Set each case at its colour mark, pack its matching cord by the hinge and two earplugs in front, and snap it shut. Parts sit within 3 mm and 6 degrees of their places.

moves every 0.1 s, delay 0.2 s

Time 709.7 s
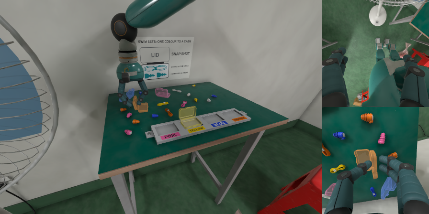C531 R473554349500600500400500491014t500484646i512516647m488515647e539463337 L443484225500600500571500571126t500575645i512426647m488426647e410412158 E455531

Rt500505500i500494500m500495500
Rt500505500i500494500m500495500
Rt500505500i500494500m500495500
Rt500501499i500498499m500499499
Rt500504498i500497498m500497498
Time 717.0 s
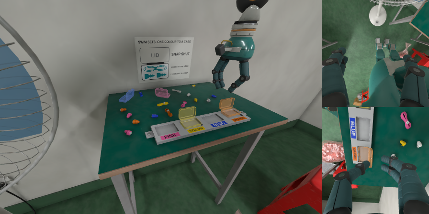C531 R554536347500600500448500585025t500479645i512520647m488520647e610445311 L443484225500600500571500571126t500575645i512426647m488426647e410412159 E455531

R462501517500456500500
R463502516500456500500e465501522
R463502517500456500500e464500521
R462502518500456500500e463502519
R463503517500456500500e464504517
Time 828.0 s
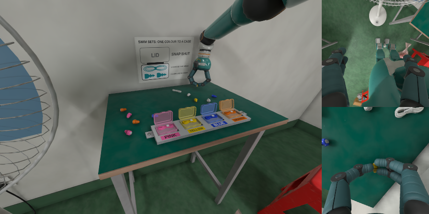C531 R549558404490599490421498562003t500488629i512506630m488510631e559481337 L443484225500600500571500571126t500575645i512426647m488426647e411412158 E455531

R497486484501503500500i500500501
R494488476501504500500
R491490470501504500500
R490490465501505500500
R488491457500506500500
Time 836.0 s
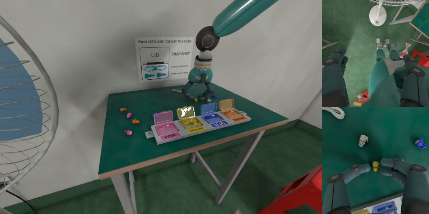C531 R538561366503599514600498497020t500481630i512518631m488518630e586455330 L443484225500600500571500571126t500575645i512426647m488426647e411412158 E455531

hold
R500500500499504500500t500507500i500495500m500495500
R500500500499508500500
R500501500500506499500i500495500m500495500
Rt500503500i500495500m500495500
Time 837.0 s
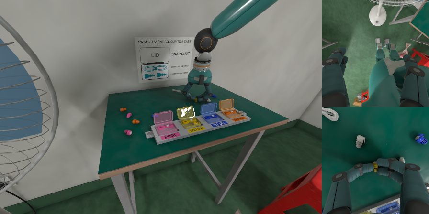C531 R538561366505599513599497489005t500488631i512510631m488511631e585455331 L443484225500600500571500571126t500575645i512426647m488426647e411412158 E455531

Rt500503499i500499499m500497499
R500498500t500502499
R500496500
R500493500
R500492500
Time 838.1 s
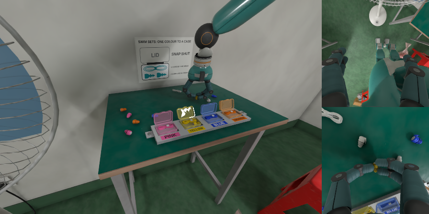C531 R538558366504599513599497489004t500488629i512508630m488511631e586454330 L443484225500600500571500571126t500575645i512426647m488426647e411412158 E455531

R498484495500493500500
R496481489499486500500
R492479481499475499500
R489480473498464499500
R487483468498459499500
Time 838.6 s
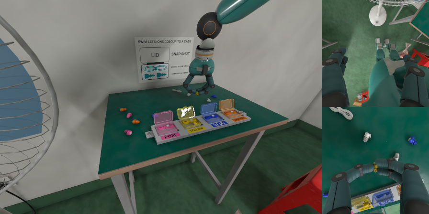C531 R537552364503599513600497500004t500488629i512508630m488511631e590451328 L443484225500600500571500571126t500575645i512426647m488426647e411412158 E455531

R487487467498457499500
R487490467498457498500
R486492467498457498500e500495498
R486493466499456498500t500501500m500496498e497496500
R486493466499456498500e497497501
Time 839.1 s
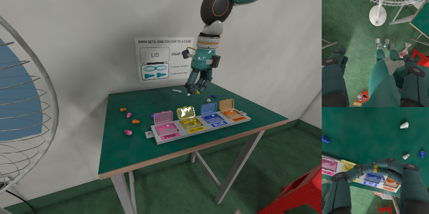C531 R530543346496599510568495573004t500488629i512508630m488511631e595449324 L443484225500600500571500571126t500575645i512426647m488426647e411412158 E455531

R487495466499456498500e493500503
R486497467499456498500e491500505
R487503467500457498500e487501508
R488511469500460498500
R492519479500473499500
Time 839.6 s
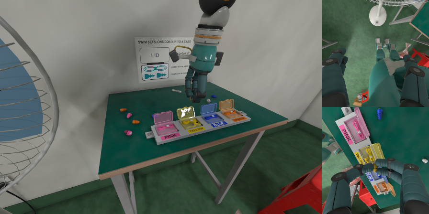C531 R523541327494600505493495600004t500488630i512508630m488510631e592447325 L443484225500600500571500571126t500575645i512426647m488426647e411412158 E455531

R496525490500487500500
R499517497
R500506499
hold
hold
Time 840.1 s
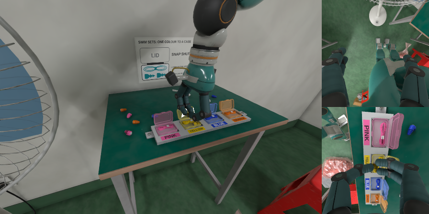C531 R520550320494600503460494591004t500488630i512508630m488510631e585451330 L443484225500600500571500571126t500575645i512426647m488426647e411412158 E455531

R500509500501500500500
R500518500502500501500i500501500m500497498
R500520500m500498498
R500516501t500501499
R500512500m500498499
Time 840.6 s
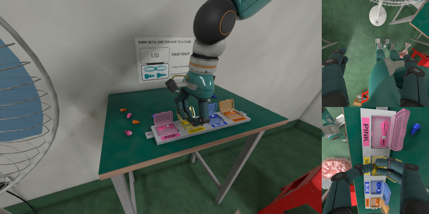C531 R520555320493600505460492591004t500488630i512508630m488510631e583453331 L443484225500600500571500571126t500575645i512426647m488426647e411412158 E455531

R500508500
hold
hold
hold
hold
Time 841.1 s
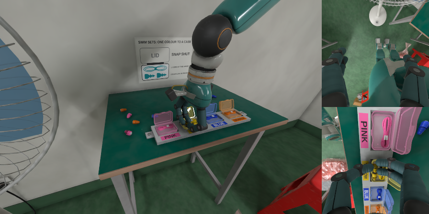C531 R520559320493600505460492591005t500488630i512509630m488510631e581456333 L443484225500600500571500571126t500575645i512426647m488426647e411412158 E455531

R500500499
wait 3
Rm500499500
Rt500499500m500499500
Rt500498500i500502500m500502500
Rt500497500i500503500m500503500
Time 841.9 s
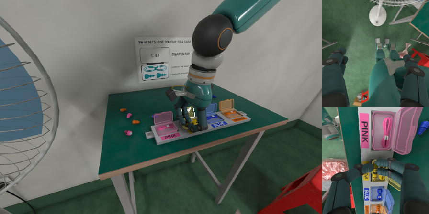C531 R520559320493600505460492591005t500488630i512509630m488511631e581456333 L443484225500600500571500571126t500575645i512426647m488426647e411412158 E455531

Rt500498500i500503500
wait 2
Ri500501500
R500499500
R500498500
R500497500t500501499
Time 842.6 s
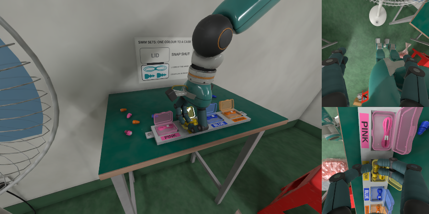C531 R520559320493600505460492591011t500485630i512512630m488513631e581456333 L443484225500600500571500571126t500575645i512426647m488426647e411412158 E455531

R500496499
R500494499t500501500
R500490499
R503487501500496499500
R507486504499489498500
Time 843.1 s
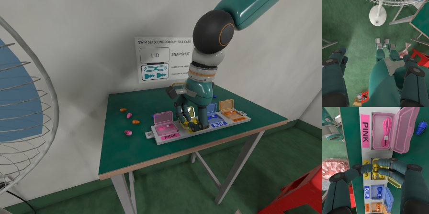C531 R520557319493600505460492591010t500486629i512513630m488513631e582455332 L443484225500600500571500571126t500575645i512426647m488426647e411412158 E455531

R510488506498482496500
R512491507498478495500
R513494506498479495500
R511496505499482496500
R507498503499487498500
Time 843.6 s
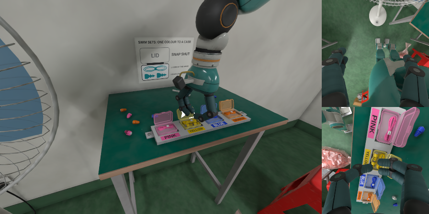C531 R524551321497600502439496579010t500486630i512513630m488513631e587451329 L443484225500600500571500571126t500575645i512426647m488426647e411412158 E455531

hold
hold
hold
R500493500t500491500i500509500m500508499
R499486500500499500500t500484500i500517500m500516499
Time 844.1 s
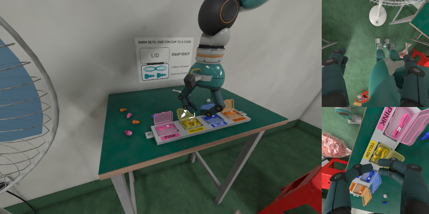C531 R527550322500600500425500567010t500486630i512513630m488513631e589450328 L443484225500600500571500571126t500575645i512426647m488426647e411412158 E455531

R496480500501493501500t500480504i500524508m500523507
R492479499502485502500t500482508m500516507
R486484497503473504500t500489507m500511506e500494497
R481491496503463506500e496496500
R478497496502458508500m500502501e495498501
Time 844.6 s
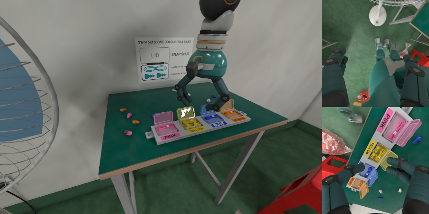C531 R525542322498600501419498558051t500466634i512534637m488534636e591448326 L443484225500600500571500571126t500575645i512426647m488426647e411412158 E455531

R478502496501457508500e493501504
R478508497500458508500e490503506
R481516498499463508500e486505508
R489524498499477505500e486510508
R496526499e488511508
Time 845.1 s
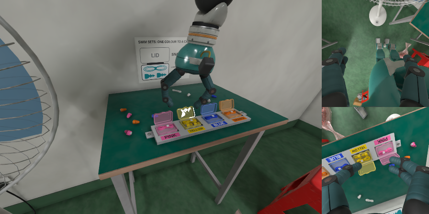C531 R514541320484599498402484488060t500461638i512538638m488538638e588447328 L443484225500600500571500571126t500575645i512426647m488426647e411412158 E455531

R500516500
R501508499
hold
R500500500500500500500
hold
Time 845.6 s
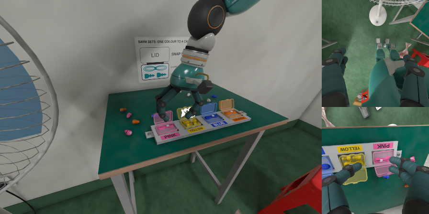C531 R511550320480598494407479469060t500461638i512538638m488538638e583451331 L443484225500600500571500571126t500575645i512426647m488426647e411412158 E455531

R501501500
R501507500
R501512500499500500500
R501511500
R500506499
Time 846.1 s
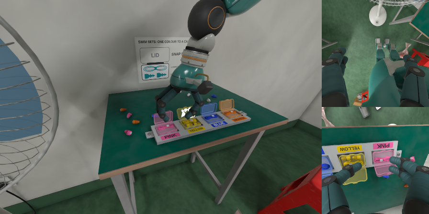C531 R511552320480598494407479469060t500461638i512538638m488538638e582451331 L443484225500600500571500571126t500575645i512426647m488426647e411412158 E455531

R500503499
R501502498
R501501498
R501501498
R501500497500500500500t500499500
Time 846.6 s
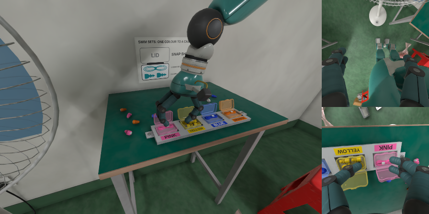C531 R511555320480598493407479469060t500461638i512538638m488538638e581453332 L443484225500600500571500571126t500575645i512426647m488426647e411412158 E455531

R501500497
R501501497
hold
R501500497
R501499497
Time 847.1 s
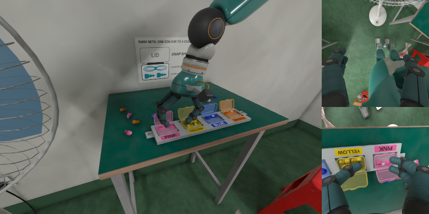C531 R511555319480598493408479468060t500461637i512538638m488538638e581453332 L443484225500600500571500571126t500575645i512426647m488426647e411412158 E455531

R501498497t500498500
R502498497
R502498497
R501498498t500499501
Rt500498501
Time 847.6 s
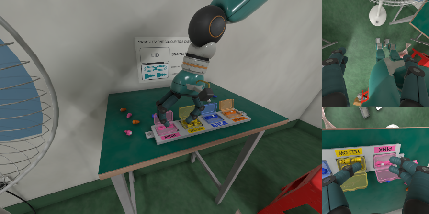C531 R511554318480598493408479468060t500461637i512538638m488538638e582453332 L443484225500600500571500571126t500575645i512426647m488426647e411412158 E455531

hold
R500500500
R500500501t500500501
R499499503t500501500
R499499503
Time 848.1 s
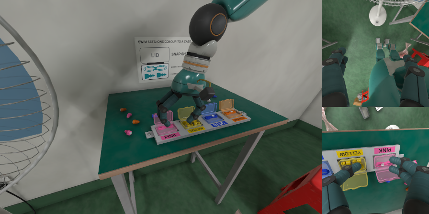C531 R512553318481598493407479468061t500460638i512538638m488538638e582452332 L443484225500600500571500571126t500575645i512426647m488426647e411412158 E455531

R499498503
R499496503
R499492501
R504489500
R525484506
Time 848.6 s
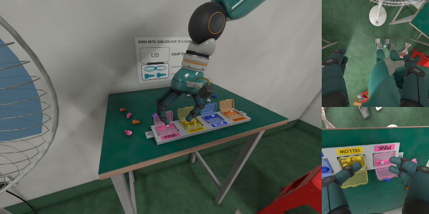C531 R511552319480598493407479469060t500461638i512538638m488538638e583452331 L443484225500600500571500571126t500575645i512426647m488426647e411412158 E455531

R544482512
R535488510
hold
hold
R499501500
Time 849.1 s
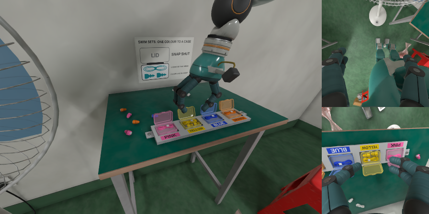C531 R524545322480598493408479469060t500461638i512538638m488538638e598448322 L443484225500600500571500571126t500575645i512426647m488426647e410412158 E455531

R500499500t500502497i500496494m500496494
R501494500500501499500t500512492i500488492m500488492
R500490501500504499500i500488494m500488494
R498491502501513498500i500489497m500490497
R498495502501523495500t500504498i500494499m500494499
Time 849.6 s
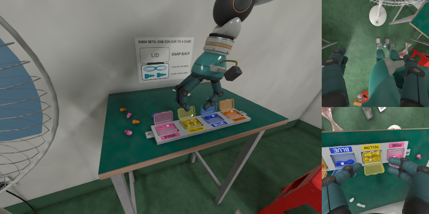C531 R524544322481598493407479469051t500465635i512533633m488533634e598448322 L443484225500600500571500571126t500575645i512426647m488426647e411412158 E455531

R497498503501533493500i500494499m500494499
R497499504500540492500t500503500i500495500m500495500
R497500504499543492500t500507500m500496500e481500511
R497500505498543492500t500506499i500499499m500499499e480498511
R497501506496543492500t500502500i500499500m500499500e481498511
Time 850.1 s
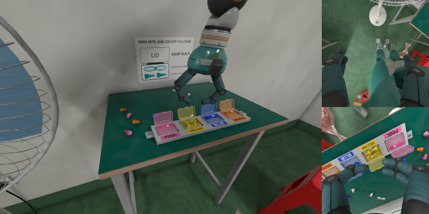C531 R523542324489599501402489515030t500474629i512521630m488521631e595448324 L443484225500600500571500571126t500575645i512426647m488426647e411412158 E455531

R498502506495544493500t500500499i500498499m500498499
R498503505494543494500t500504498i500494498m500494498
R498503505494540495500t500501500i500499500m500499500
R499510504495529497500t500504499i500498499m500498499
R500515502498517499500t500499502i500503502m500503502
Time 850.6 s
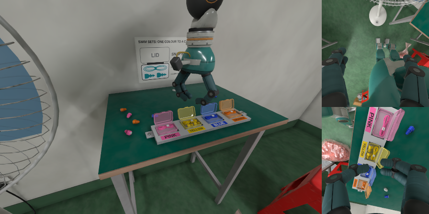C531 R522542327503600496442505581021t500480628i512517630m488517630e586448329 L443484225500600500571500571126t500575645i512426647m488426647e411412158 E455531

R500511501499507500500m500502501
R500504500i500502501
R500500500500500500500i500501500
Rm500501500
R499501502
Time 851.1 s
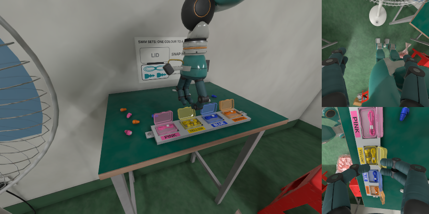C531 R522547328503599490469511594021t500480630i512518631m488518630e583450331 L443484225500600500571500571126t500575645i512426647m488426647e411412158 E455531

R496503510
R494505518
R495508516
R497512508
R499514503
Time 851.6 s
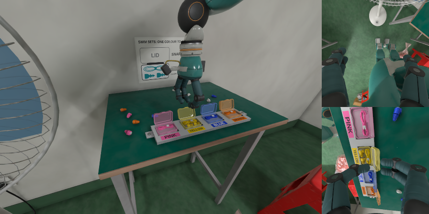C531 R520548333504599490469511594022t500480630i512518631m488519630e581450331 L443484225500600500571500571126t500575645i512426647m488426647e411412158 E455531

R500514501e493503503
R501511499e495501502
R501507497
R501505495
R502502495
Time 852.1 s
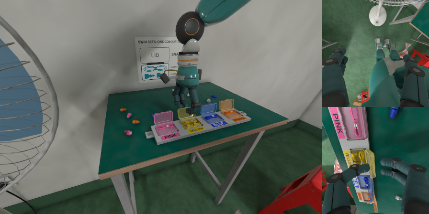C531 R520555334504599490469511594022t500480630i512518631m488519630e578453333 L443484225500600500571500571126t500575645i512426647m488426647e411412158 E455531

R502501496
R502500496
R501500497
R501499497
R501498496
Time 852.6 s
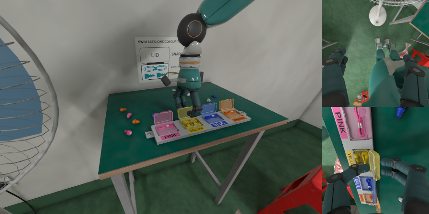C531 R521556331504599490469511594022t500480630i512518631m488519630e578453333 L443484225500600500571500571126t500575645i512426647m488426647e411412158 E455531

R501497496
R501496496
R502494495
R503493493
R503493490
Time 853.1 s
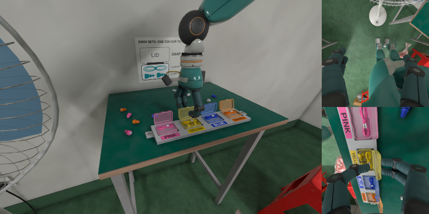C531 R521554329504599490469511594022t500480630i512518631m488519630e579452333 L443484225500600500571500571126t500575645i512426647m488426647e411412158 E455531

R504495487
R504497485
R505500485
R505502486
R504504488
